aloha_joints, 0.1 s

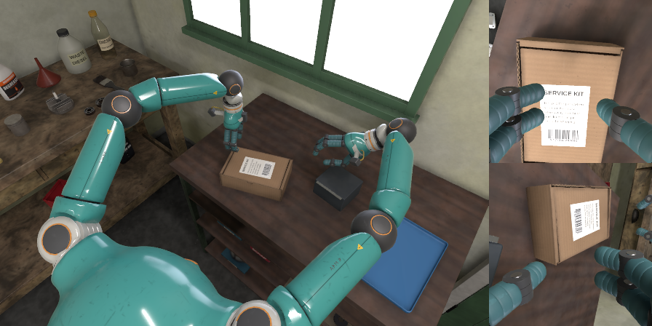R joints 108 55 -62 36 -46 98 95, 645 -198 1014, -11 76 -64, -9 63 77, 40, tips 0 -29 145, 12 28 147, -12 28 147. L joints 142 42 -114 64 -51 80 49, 610 90 994, 1 0 -100, 99 13 1, 43, tips 0 31 146, 12 -29 147, -12 -30 147. Torso joints 397. Base. Camera -35 -290 1735, 58 32 -75, 44 -90 -4
[2.475, 0.725, -1.988, 1.115, -0.892, 1.404, 0.849, 0.34, 0.000, 0.031, 0.146, 0.012, -0.029, 0.147, -0.012, -0.030, 0.147, 1.879, 0.954, -1.078, 0.633, -0.802, 1.707, 1.665, 0.32, 0.000, -0.029, 0.145, 0.012, 0.028, 0.147, -0.012, 0.028, 0.147, 0.397, 0.000, 0.000, 0.000]

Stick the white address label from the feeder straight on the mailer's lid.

[2.497, 0.813, -1.988, 1.118, -0.884, 1.485, 0.779, 0.40, 0.000, 0.034, 0.146, 0.012, -0.034, 0.147, -0.012, -0.033, 0.147, 1.877, 0.951, -1.079, 0.629, -0.803, 1.708, 1.662, 0.32, 0.000, -0.029, 0.145, 0.012, 0.028, 0.147, -0.012, 0.028, 0.147, 0.397, 0.000, 0.000, 0.000]
